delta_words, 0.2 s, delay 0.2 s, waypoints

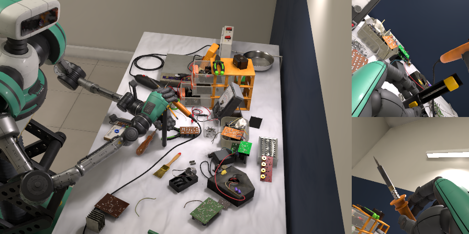R 8 963 1410, 59 34 73, 21 -94 27, 11, tips 22 40 122, 21 69 127, 4 63 127, -13 54 122, -27 57 109. L -2 1083 1401, 26 1 -97, -96 -5 -26, 14, tips 14 -30 125, 23 -58 126, 6 -60 125, -10 -43 56, -22 -41 51. Base. Camera 1181, 2 59 80, 100 -4 0

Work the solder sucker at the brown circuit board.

R up 1 away 1 tipaway 0 close 10t498518492i499483495m500496498r500500500 L down 2 tipaway 1 close 14t501496499i500503499m500501500r500501503l501500503 B500499500
